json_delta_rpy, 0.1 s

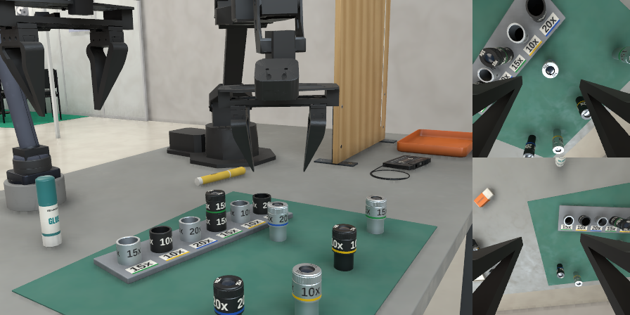R 336 -113 206, -1 -1 -100, 1 100 -1, 66. L 452 111 109, -3 4 -100, 83 56 0, 66. Camera 808 -397 258, -63 74 -22, 77 64 -3

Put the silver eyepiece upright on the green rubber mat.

{"left": {"position": {"x": 0.0, "y": 0.0, "z": 1.1}}}
